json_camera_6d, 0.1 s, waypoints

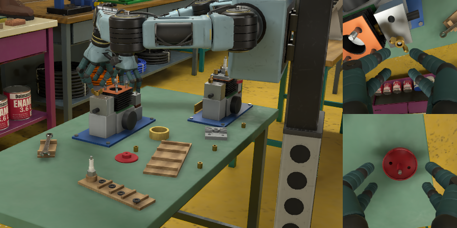R -175 -99 2107, -3 95 32, -72 -25 65, 75, tips 18 -46 131, 19 46 131, -19 46 131, -19 -46 131. L -249 -106 1738, -24 83 50, -72 20 -67, 27, tips 18 22 131, 19 -21 131, -19 -22 131, -19 22 131. Base. Camera 648, 3 -95 -32
{"right": {"position": [-0.175, -0.099, 2.107], "rotation": [-0.698, 0.209, -0.685, -0.715, -0.246, 0.654], "gripper": 0.075, "thumb": [0.018, -0.046, 0.131], "index": [0.019, 0.046, 0.131], "middle": [-0.019, 0.046, 0.131], "ring": [-0.019, -0.046, 0.131]}, "left": {"position": [-0.249, -0.106, 1.738], "rotation": [0.652, 0.519, -0.553, -0.720, 0.196, -0.666], "gripper": 0.027, "thumb": [0.018, 0.022, 0.131], "index": [0.019, -0.021, 0.131], "middle": [-0.019, -0.022, 0.131], "ring": [-0.019, 0.022, 0.131]}, "base": [0.000, 0.000, 0.000]}

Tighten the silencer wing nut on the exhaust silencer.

{"right": {"position": [-0.175, -0.099, 2.107], "rotation": [-0.698, 0.208, -0.685, -0.716, -0.246, 0.654], "gripper": 0.076, "thumb": [0.018, -0.046, 0.131], "index": [0.019, 0.046, 0.131], "middle": [-0.019, 0.046, 0.131], "ring": [-0.019, -0.047, 0.131]}, "left": {"position": [-0.253, -0.101, 1.730], "rotation": [0.928, 0.365, -0.072, -0.193, 0.305, -0.933], "gripper": 0.027, "thumb": [0.018, 0.021, 0.131], "index": [0.019, -0.021, 0.131], "middle": [-0.019, -0.021, 0.131], "ring": [-0.019, 0.021, 0.131]}, "base": [0.000, 0.000, 0.001]}
